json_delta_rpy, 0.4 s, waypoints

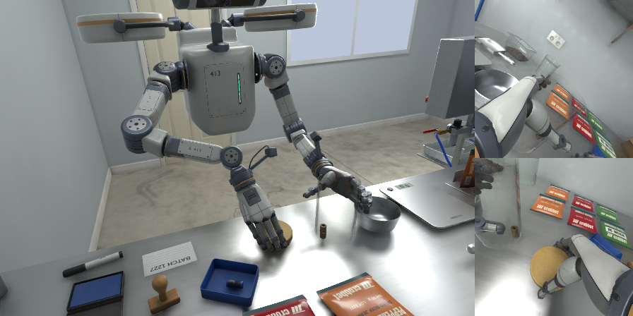R 504 0 25, 1 32 -95, 100 -5 -1, 96, tips 15 -10 123, 21 101 125, 4 102 125, -12 97 122, -28 94 107. L 546 147 111, 69 -71 -16, -73 -68 -11, 96, tips 15 25 116, 21 -118 117, 4 -119 117, -12 -119 114, -28 -116 93. Camera 1068 -239 526, -88 24 -42, 29 96 -6

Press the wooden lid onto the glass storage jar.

{"right": {"position": {"x": 0.6, "y": -0.3, "z": 0.4}, "rotation": {"roll": 0.1, "pitch": -0.3, "yaw": -0.5}, "grip": 0.83, "thumb": {"thumb_x": 0.0, "thumb_y": 33.3, "thumb_z": 4.2}, "index": {"index_x": -0.7, "index_y": -19.0, "index_z": 2.7}, "middle": {"middle_x": 0.9, "middle_y": -10.0, "middle_z": 0.2}, "ring": {"ring_x": -0.1, "ring_y": -5.1, "ring_z": 0.8}, "little": {"little_x": 0.2, "little_y": 2.2, "little_z": -0.8}}, "left": {"position": {"x": -4.6, "y": 5.5, "z": 4.0}, "rotation": {"roll": 0.3, "pitch": -0.2, "yaw": 0.1}, "thumb": {"thumb_x": 0.0, "thumb_y": 0.2, "thumb_z": -0.1}, "index": {"index_x": 0.1, "index_y": 0.1, "index_z": 0.1}, "middle": {"middle_x": 0.1, "middle_y": -0.7, "middle_z": -0.3}, "ring": {"ring_x": 0.1, "ring_y": 0.3, "ring_z": 0.1}, "little": {"little_x": 0.1, "little_y": 0.3, "little_z": 0.4}}}
